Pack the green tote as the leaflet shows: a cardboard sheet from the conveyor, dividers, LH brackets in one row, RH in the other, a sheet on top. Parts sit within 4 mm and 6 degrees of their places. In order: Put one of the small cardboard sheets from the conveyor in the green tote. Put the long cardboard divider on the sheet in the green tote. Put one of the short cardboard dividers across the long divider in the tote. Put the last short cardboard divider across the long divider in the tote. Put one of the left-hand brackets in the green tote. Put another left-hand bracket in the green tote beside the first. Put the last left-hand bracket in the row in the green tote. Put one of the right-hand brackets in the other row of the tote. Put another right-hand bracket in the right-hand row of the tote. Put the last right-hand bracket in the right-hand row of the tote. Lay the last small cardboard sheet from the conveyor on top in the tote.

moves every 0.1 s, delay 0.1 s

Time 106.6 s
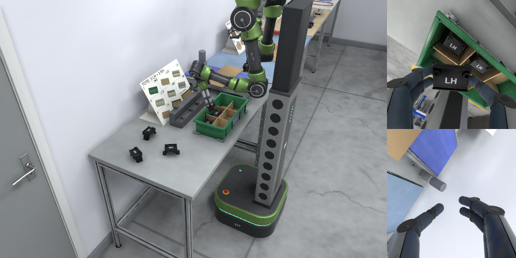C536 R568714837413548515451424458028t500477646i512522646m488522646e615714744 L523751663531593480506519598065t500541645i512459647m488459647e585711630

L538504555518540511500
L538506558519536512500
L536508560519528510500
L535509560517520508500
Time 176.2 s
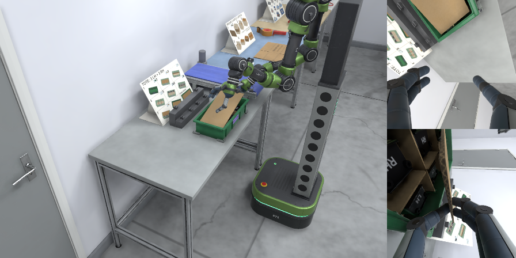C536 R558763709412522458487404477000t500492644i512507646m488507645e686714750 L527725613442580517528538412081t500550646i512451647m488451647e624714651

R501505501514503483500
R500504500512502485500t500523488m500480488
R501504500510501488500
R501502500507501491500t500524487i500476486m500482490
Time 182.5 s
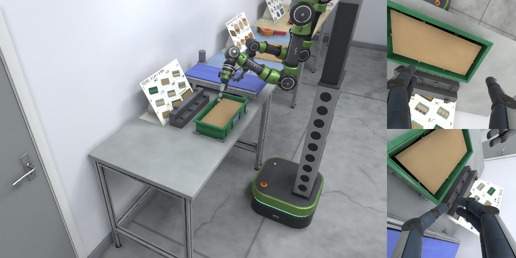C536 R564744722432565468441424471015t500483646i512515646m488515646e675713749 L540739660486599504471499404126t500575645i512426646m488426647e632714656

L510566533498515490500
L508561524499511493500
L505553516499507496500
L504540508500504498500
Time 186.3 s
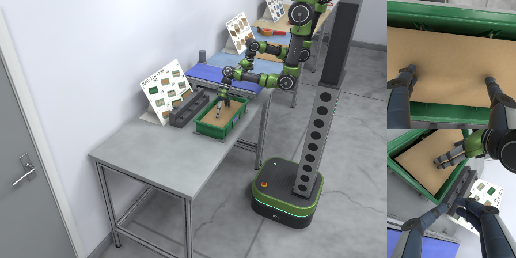C536 R564744722432565468441424471015t500483646i512515646m488515646e675713749 L544775675500600500450500413126t500574646i512426647m488427646e632714657

L499448494i500500499
L495436485
L491440474t500501500
L487456463
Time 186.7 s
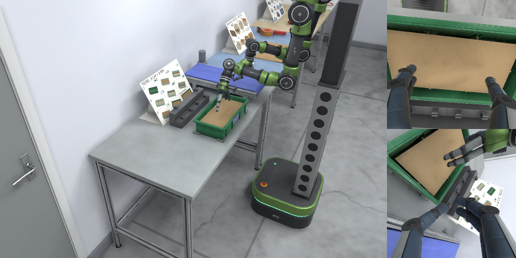C536 R564744722432565468441424471015t500483646i512515646m488515646e675713749 L542758672500600500450500413126t500575645i512427647m488425646e631714657

L487474460
L489485465
L493491476
hold
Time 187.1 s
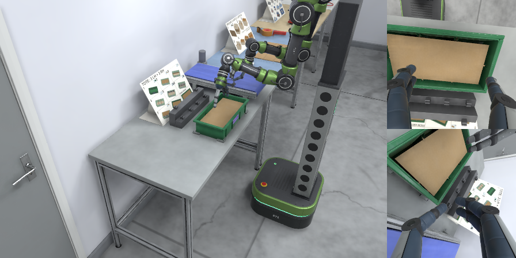C536 R564744722432565468441424471015t500483646i512515646m488515646e675713749 L538748660500600501450501413126t500576645i512426646m488425646e628714657

L500498496
hold
hold
hold
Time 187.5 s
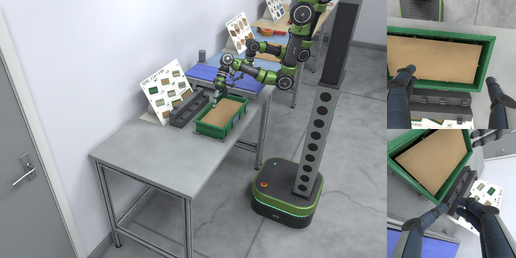C536 R564744722432565468441424471015t500483646i512515646m488515646e675713749 L537748658500600500450500413126t500575645i512426646m488425646e628714657

hold
hold
hold
hold
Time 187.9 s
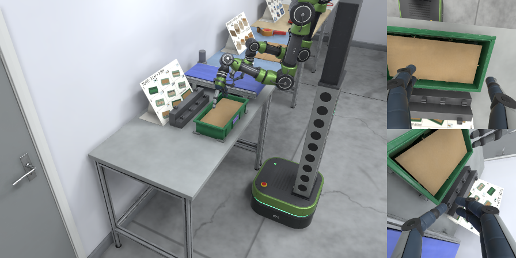C536 R564744722432565468441424471015t500483646i512515646m488515646e675713749 L537748658500600500450500413126t500575645i512426646m488425646e628714657

hold
hold
hold
hold
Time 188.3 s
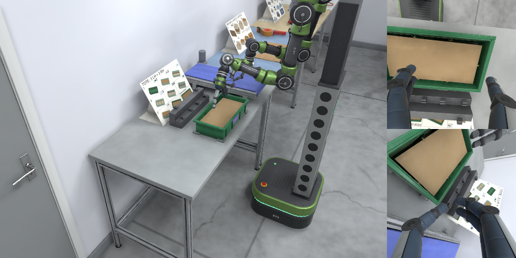C536 R564744722432565468441424471015t500483646i512515646m488515646e675713749 L537748658500600500450500413126t500575645i512426646m488425646e628714657

done
